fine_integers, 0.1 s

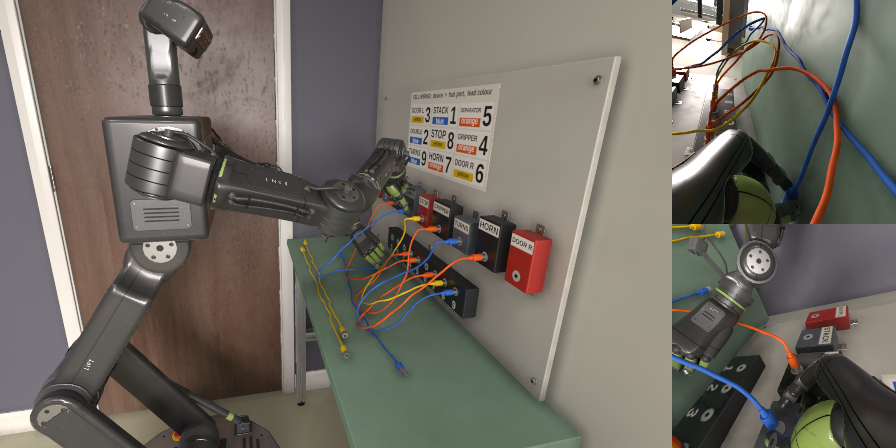R 628 102 235, 55 2 -84, -3 100 0, 11, tips 15 28 124, 16 65 125, 6 43 74, -10 41 66, -21 39 60. L 593 171 14, 63 -8 -77, 9 100 -3, 1, tips 13 -35 125, 16 -59 126, 7 -44 68, -10 -42 60, -21 -40 54. Base. Camera 176 -890 497, 23 93 -29, 97 -24 2
62833,10244,23452,-317,25615,143,1091,1508,2837,12424,1553,6526,12515,629,4330,7403,-958,4053,6582,-2126,3919,5970,59269,17110,1378,1051,24526,-724,140,1336,-3508,12473,1550,-5914,12641,655,-4383,6761,-992,-4163,5991,-2124,-4015,5428,0,0,0

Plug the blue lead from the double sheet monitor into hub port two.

62913,10170,23164,-297,25701,88,1086,1516,2767,12399,1542,6529,12516,624,4328,7411,-961,4057,6575,-2100,3916,5963,59289,17213,1207,1054,24565,-691,0,1512,-4193,12295,1659,-5127,12423,652,-4384,6712,-1000,-4172,5939,-2088,-4060,5387,16,-4,-4
